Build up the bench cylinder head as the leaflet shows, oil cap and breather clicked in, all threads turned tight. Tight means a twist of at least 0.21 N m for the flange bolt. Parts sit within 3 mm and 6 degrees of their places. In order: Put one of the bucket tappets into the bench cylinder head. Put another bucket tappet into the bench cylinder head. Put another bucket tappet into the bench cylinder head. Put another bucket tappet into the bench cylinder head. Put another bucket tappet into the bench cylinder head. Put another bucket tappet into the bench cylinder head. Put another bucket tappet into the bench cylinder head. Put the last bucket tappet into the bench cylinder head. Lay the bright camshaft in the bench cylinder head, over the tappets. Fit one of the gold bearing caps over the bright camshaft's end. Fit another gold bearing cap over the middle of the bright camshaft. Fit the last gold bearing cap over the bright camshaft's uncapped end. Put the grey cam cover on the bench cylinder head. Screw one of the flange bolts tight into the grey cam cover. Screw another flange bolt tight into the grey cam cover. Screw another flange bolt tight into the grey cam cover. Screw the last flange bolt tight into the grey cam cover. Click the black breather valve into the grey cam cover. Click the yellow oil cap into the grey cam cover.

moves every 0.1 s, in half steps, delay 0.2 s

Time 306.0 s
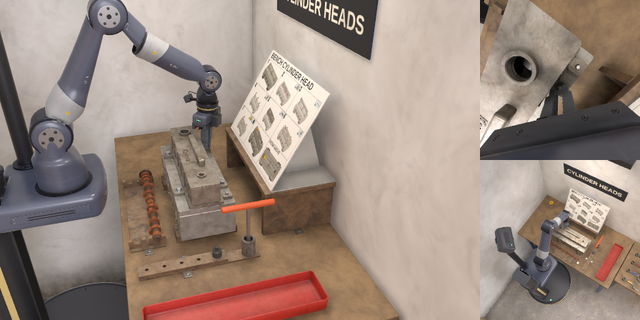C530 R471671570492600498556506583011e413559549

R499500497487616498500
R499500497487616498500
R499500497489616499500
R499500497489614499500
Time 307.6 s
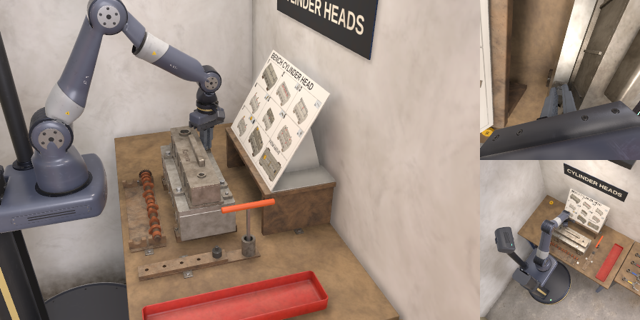C530 R471671570492600499413493451012e413559549

R499500497488616501500
R499500497489614499500
R499500497489614499500
R499500497491588500500
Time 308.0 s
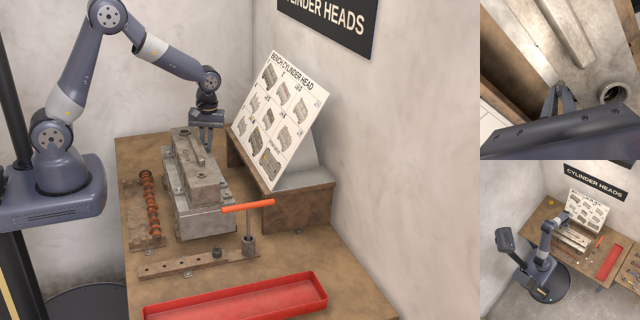C530 R471671570492600498403493525011e413559549

R499500497496544500500
R499500497500512500500
hold
hold
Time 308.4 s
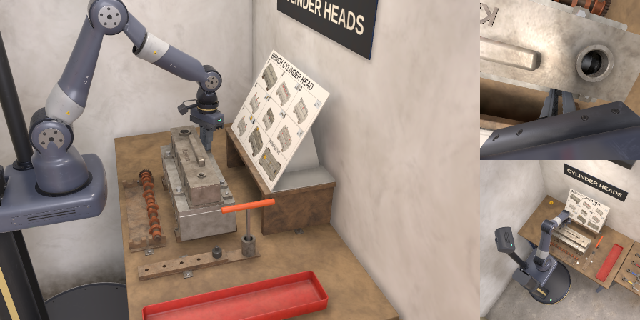C530 R471671570492600497428496569011e413559550

R499500497500500500510
R499500497500500500507
hold
R498498499
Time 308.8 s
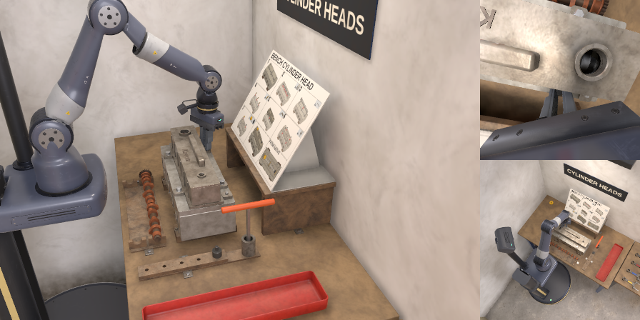C530 R471672570492600497428497570018e414559550

R498494499504474502500
R500490500505430503500
R504488502508400502500
R504488502510390503500
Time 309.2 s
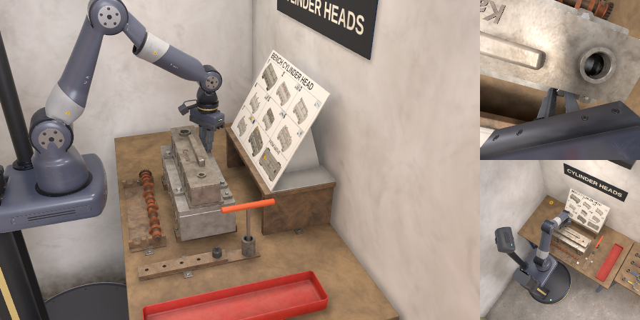C530 R471671570492600497414494550018e413559549

R503492499510390503500
R501496498510390503500
R498500499510390503500
R495504497509388505500
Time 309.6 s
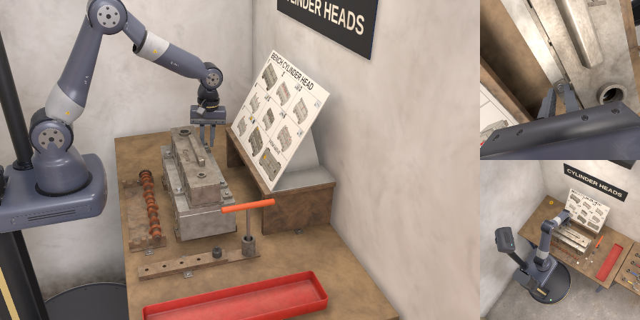C530 R472669570492600497405492470018e413559549

R495508497509390505500
R495510497510390503500
R495508497508416502500
R496504498504460500500
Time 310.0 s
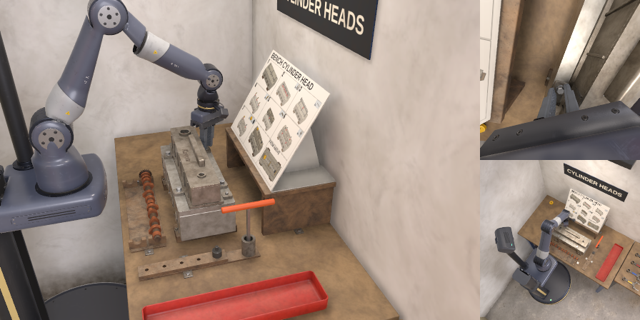C530 R471671570491600497459494409018e413559549

R498500499500490500500
hold
R498498499500500500500
hold
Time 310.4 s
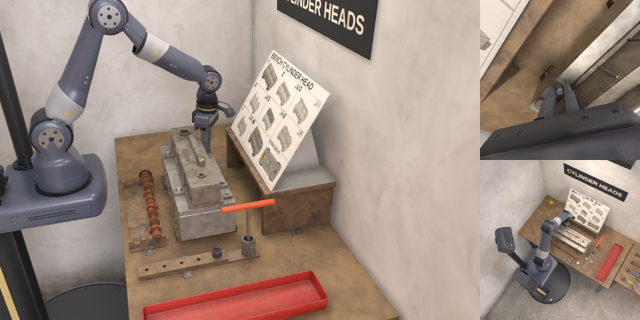C530 R471671570492600497476495403018e413559549

hold
R501500498500500500482
hold
hold
hold
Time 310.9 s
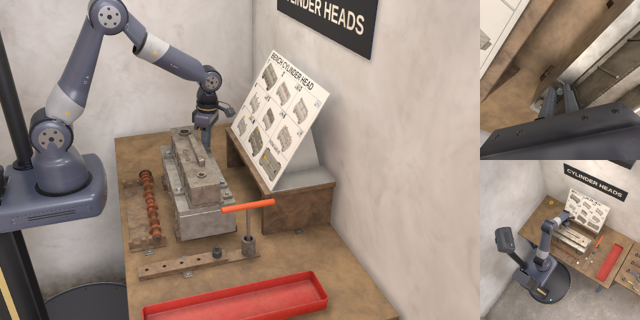C530 R471671570492600497477495403012e414560550

R499498497498526499500
R499500497495570497500
R499500497490600497500
R499500497487608498500
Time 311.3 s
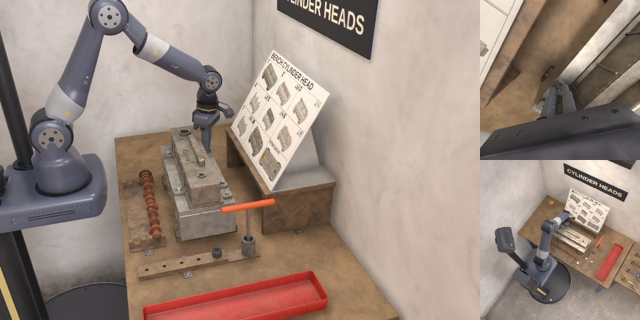C530 R471671570492600499454495412011e414559549

R499500497487608498500
R499500497487610498500
R499500497489610499500
R499500497489608499500
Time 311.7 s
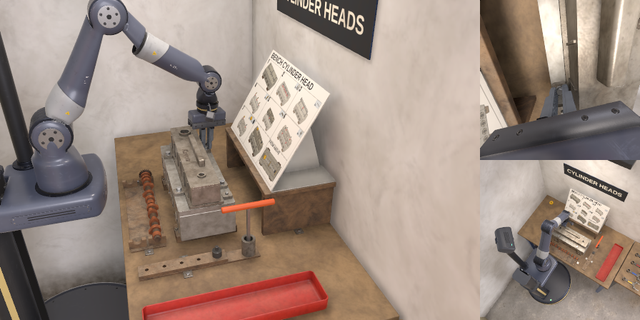C530 R471672570492600498404492475012e413559549

R499500497489602499500
R499500497491582500500
R499500497496562500500
R499500497497546501500
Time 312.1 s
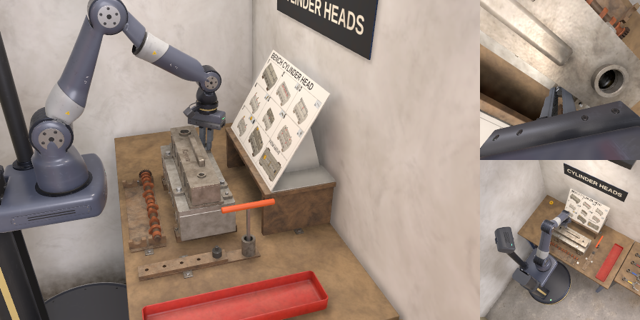C530 R471672570492600497411495546011e413559549

R499500497497528501500
hold
hold
hold
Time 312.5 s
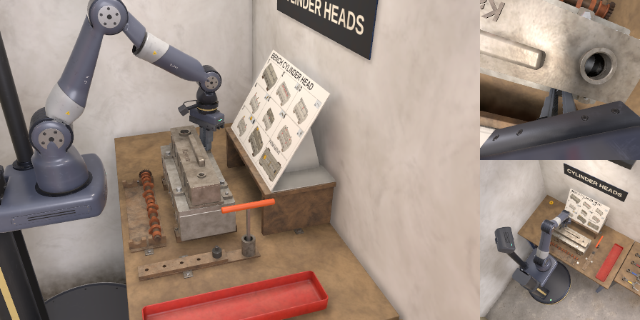C530 R471672570492600497423496564011e413559549

R499500497500504500510
R499500497500502500507
hold
hold
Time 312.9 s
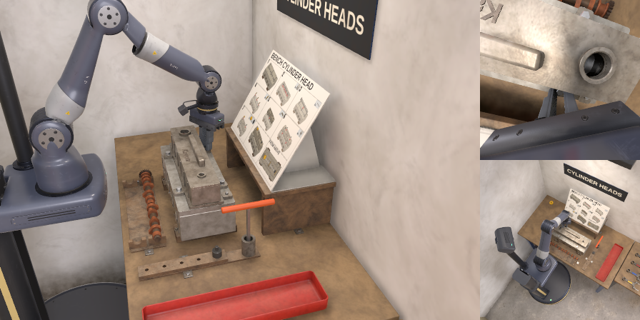C530 R471672570492600497424496565018e413559549

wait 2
R498486499500500500524
R498468499
R498440499
R496418495
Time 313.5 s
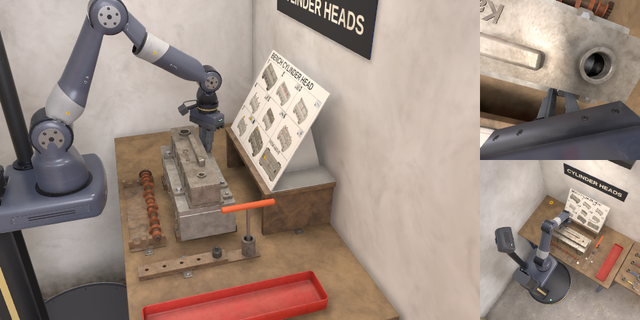C530 R471669570492600497424496565030e412558549

R497402483503504499500
R499404462503506499500
R508432432505512496500
R514468406506516492500
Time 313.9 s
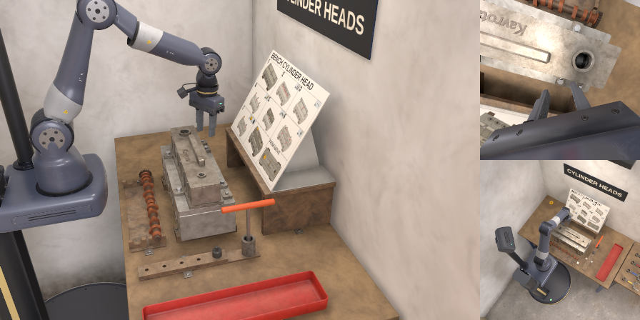C530 R471652568493600498425496566042e403553544

R514490393506518492500
R515498391506520492500
R514500390507520490500
R515500391505518489500
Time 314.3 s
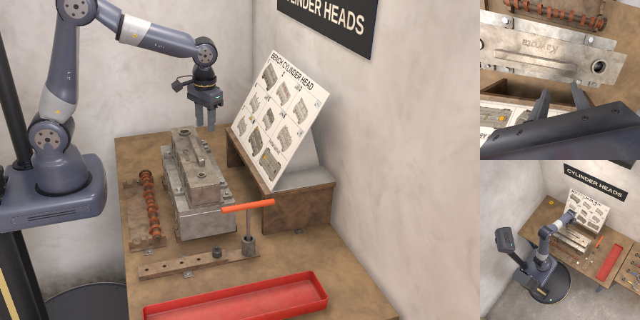C530 R474646547498600503434496575042e399550535

R516500389504520488500
R515500391503520490500
R515498391503520490500
R516498394504518488500
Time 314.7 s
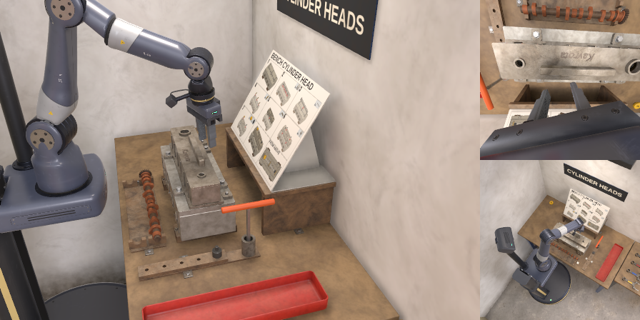C530 R477646523507599508445497584042e398550528

R515498391504518488500
R515500391503520490500
R517500392503520490500
R516504394502518487500
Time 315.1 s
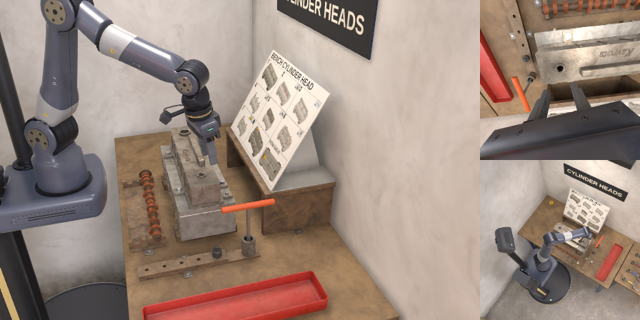C530 R480645500516598509458498591042e400552519

R512524407501516489500
R509548430501512494500
R507566461500508496500
R501574485
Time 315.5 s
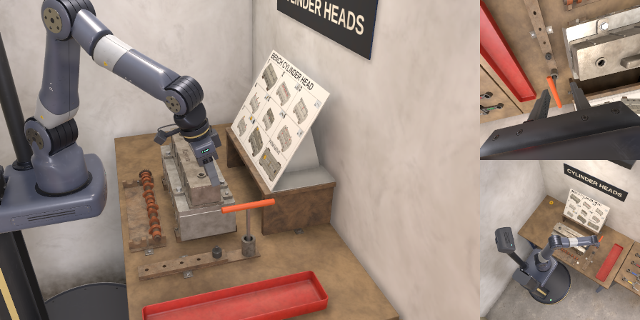C530 R483649478524597509470499595042e404556510

R499576497
R500574500
R497574501
R496574503
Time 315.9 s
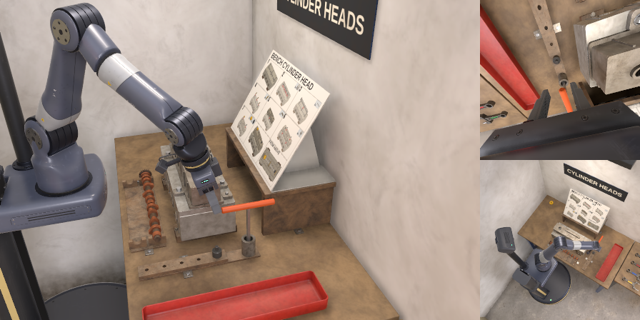C530 R484666474526596508472499596042e411561505

R497574501
R497570501
R500554500
R500536500
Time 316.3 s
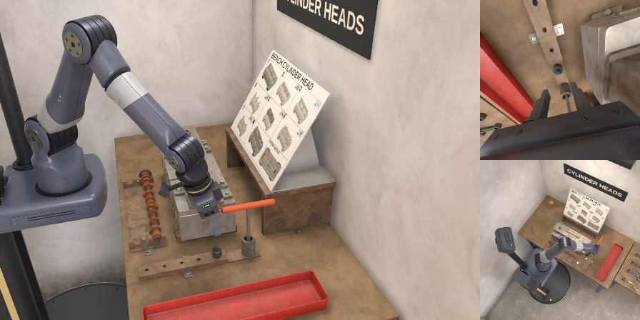C530 R483682475525596508472499596042e418567501

R499516502
R497502501
hold
hold
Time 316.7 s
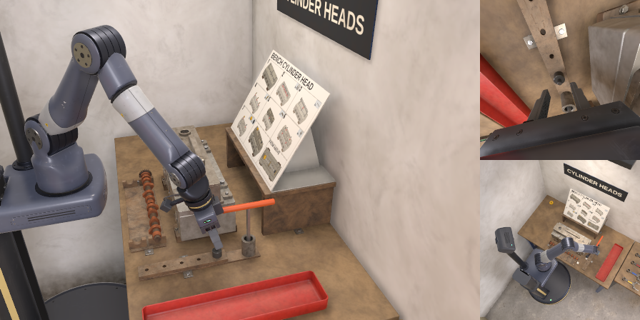C530 R483689475526596508472500596042e420570500

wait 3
R499500502
hold
hold
R499498502
hold
R499500502
R497512501
R497524501
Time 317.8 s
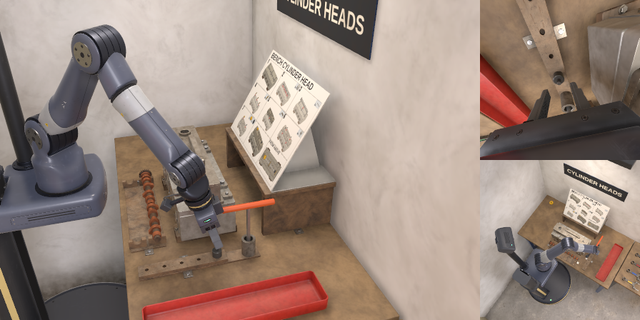C530 R483689475526596508472500596042e420570500

R497534501
R497540501
R497534501499500497500
R498526499
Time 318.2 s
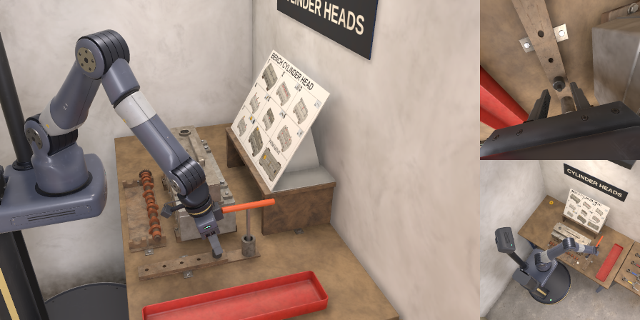C530 R483696475526596508472500596042e423573498

R498512499
R500504500
hold
hold
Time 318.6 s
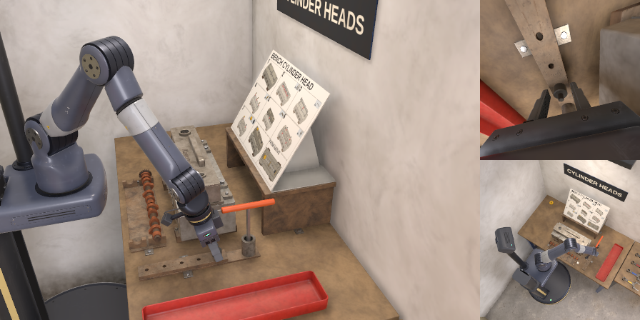C530 R483700475527596507472500596042e425575497

R497498501500500500470
hold
hold
hold
hold
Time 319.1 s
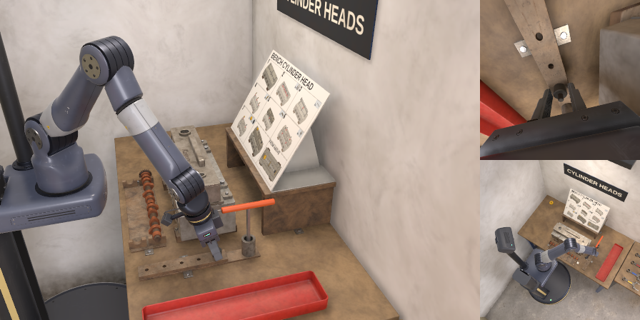C530 R483700475527596507472500596025e425575497

hold
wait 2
R500486500
R500470500
R499444502
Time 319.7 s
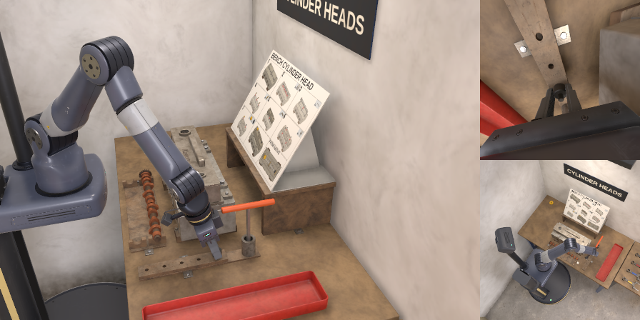C530 R483699475527596508472500596024e424575497

R499422502
R497404501
R497396501
R498392504
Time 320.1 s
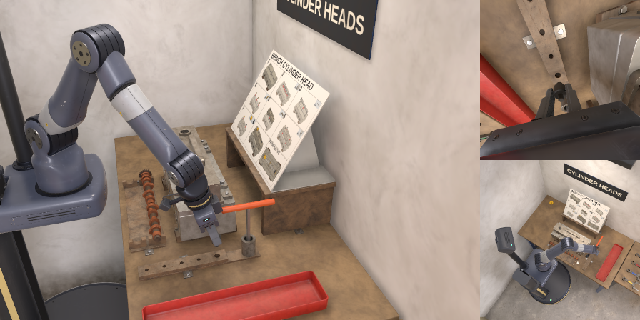C530 R483683475527596507472500596024e417566502

R496392507
R494396517
R489400530
R483414552
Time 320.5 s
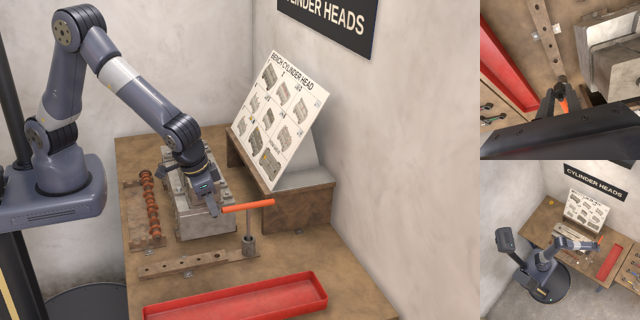C530 R482660477527596507472500596024e406557509

R477432571
R471458588
R470482595
R471500586
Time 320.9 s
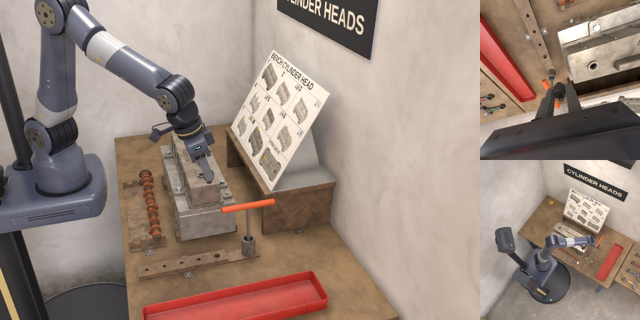C530 R478645491527596507472501596024e394550519

R478512565
R489520535
R496524512
R498516499
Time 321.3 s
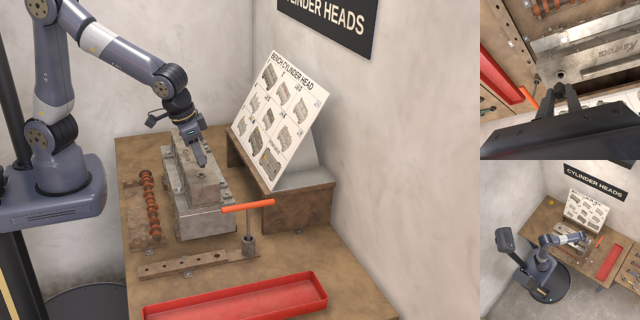C530 R474647506527596507472501596024e389548525

hold
hold
R500498500
hold
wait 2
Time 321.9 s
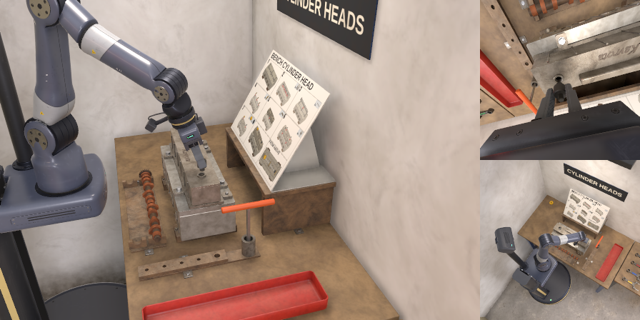C530 R474649506527596507472500596024e390548524

hold
hold
R500500500
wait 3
R496510498
R494520499
R496522500
R498520499
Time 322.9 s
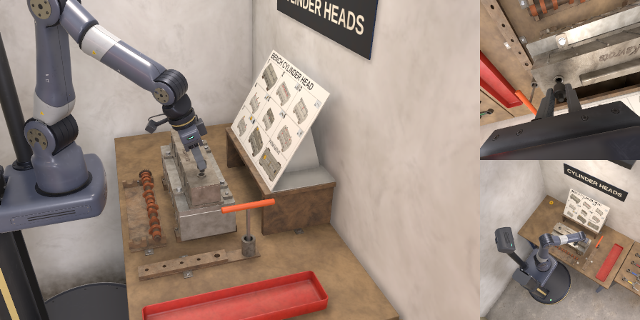C530 R473652506527596508472500596024e391548524

R498522499
R500528500
R501532498
R501538498
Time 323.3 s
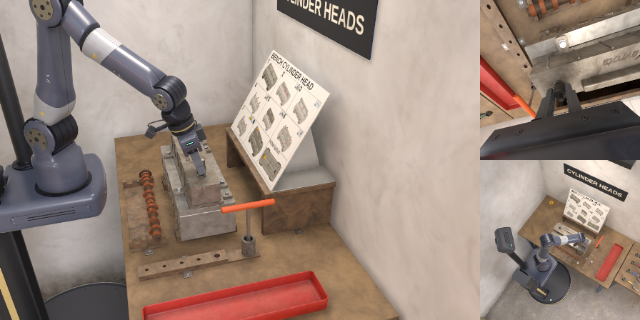C530 R473654506528596508472501596024e392548523

R501536498
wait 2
R500522500
R500514500499500502500
R498504499
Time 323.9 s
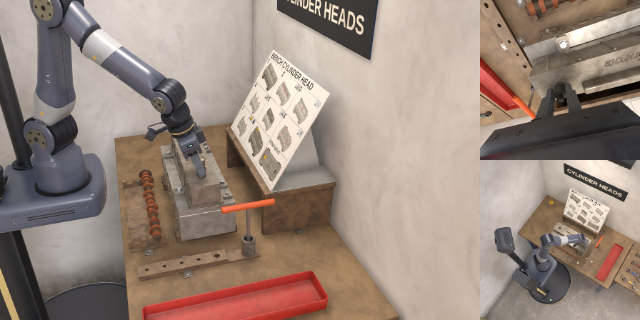C530 R473655506528596508472500596024e393549523

R498498499
R498496499500500500500
hold
hold
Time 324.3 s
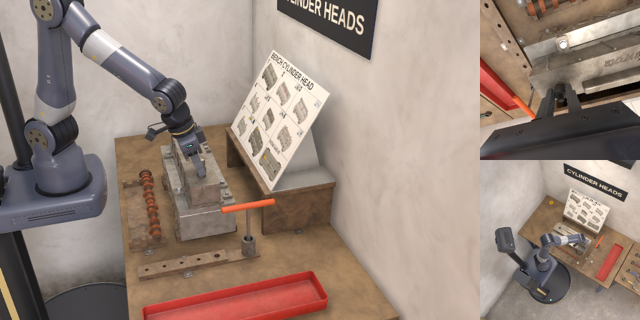C530 R473655506528596508472500596024e392549523

R498496499500500500512
hold
hold
hold
hold
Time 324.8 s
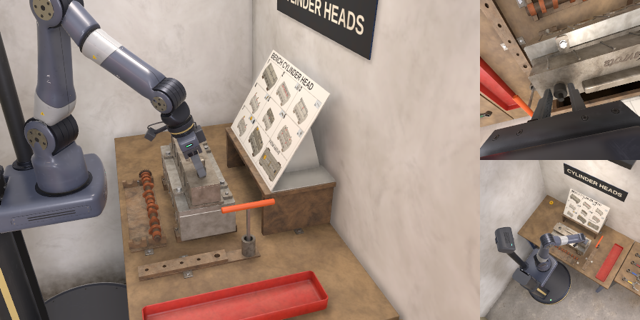C530 R473655506528596508472500596036e392548523

R500500500
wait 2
R500486500500500500526
R499470502
R497450519500496500500
R498438539500494500500
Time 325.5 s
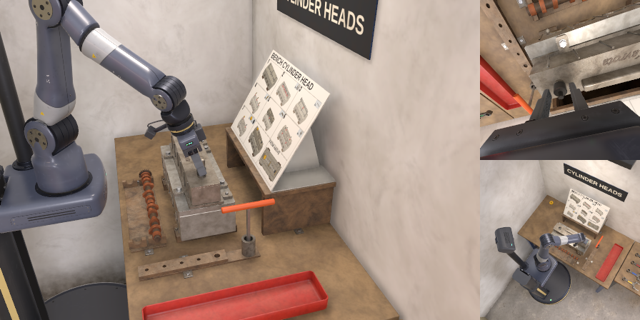C530 R473652506528596508472500596046e390548524

R497458572501490498500
R498486600501486498500
R497502611501484498500
R497506611503486499500
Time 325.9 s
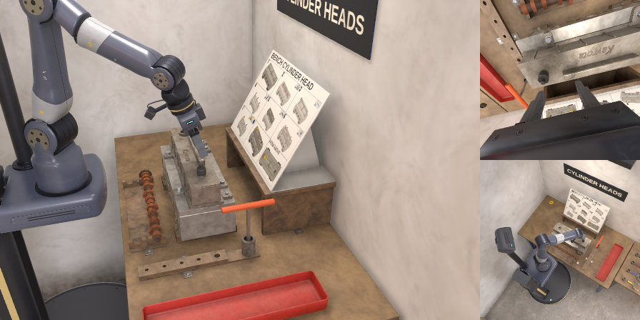C530 R473643520528595510465501594062e384546529

R495506610504486497500
R495506610504484497500
R497506611502484496500
R499506612501484498500
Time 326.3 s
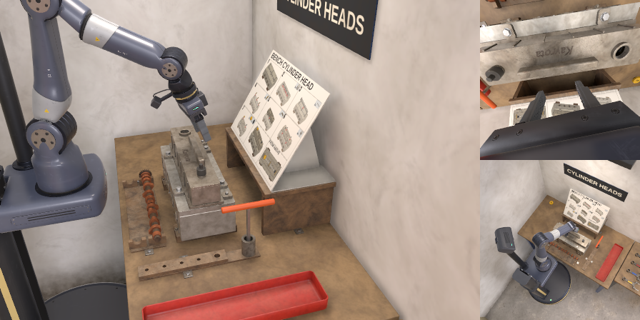C530 R472645545528595514455500589062e383546533

R502506611503484499500
R505506613504484497500
R509506610504486497500
R511504611503486499500
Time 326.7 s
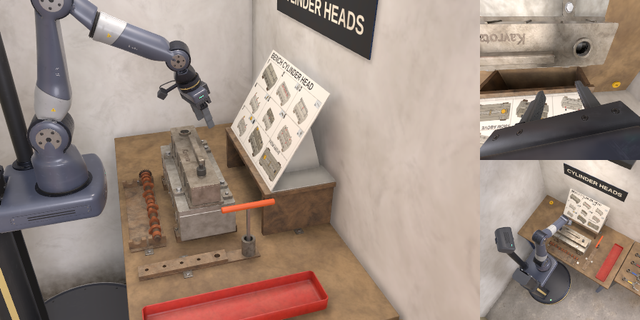C530 R473646569528594518444501583062e387547539

R513504610503484499500
R515506611504484497500
R518506610504484497500
R521506608503484499500
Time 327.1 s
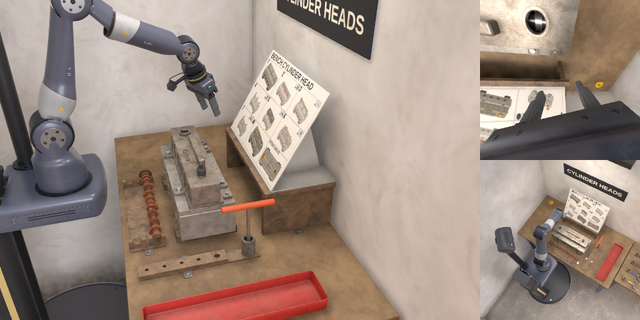C530 R476647594527594522435500576062e395550547

R525504605503484499500
R528504604504486497500
R531504606504484497500
R532504604504484497500
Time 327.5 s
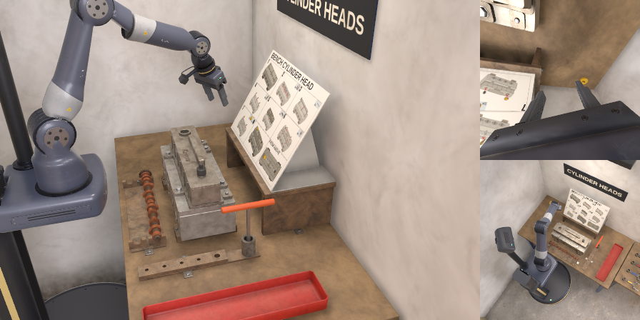C530 R482648617525593526427500568062e404557559

R533504602504484497500
R533506602504486497500
R536510601503486499500
R532518595503486499500
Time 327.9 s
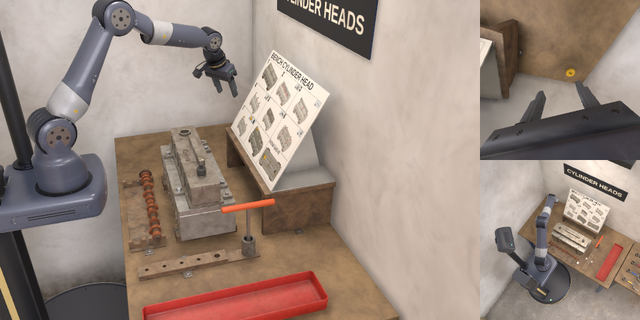C530 R490650641523592531420500559062e414569572

R528532586504486497500
R526546576504488497500
R521560560503492499500
R516568544503494499500
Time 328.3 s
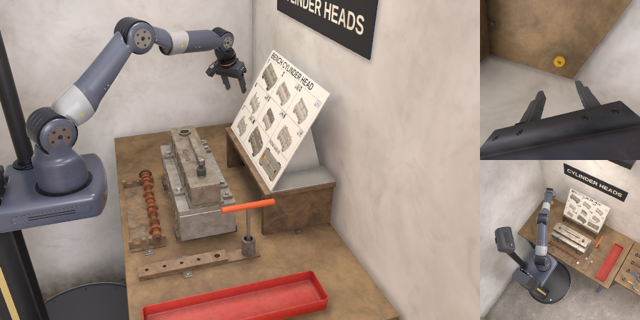C530 R497658660520592534414500551062e423587585

R510572528
R505574516503498499500
R503576508
R501574503
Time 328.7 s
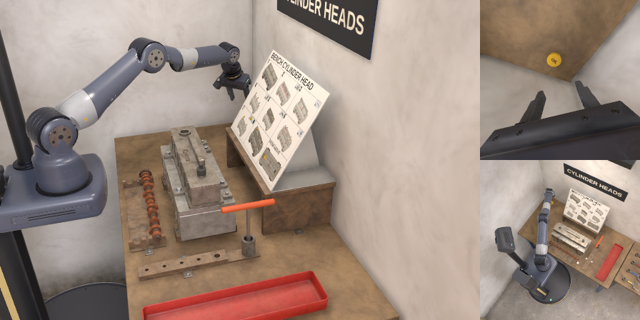C530 R500674668519592535412500548062e428601590

R500574500
R498570499
R499554497
R499534497
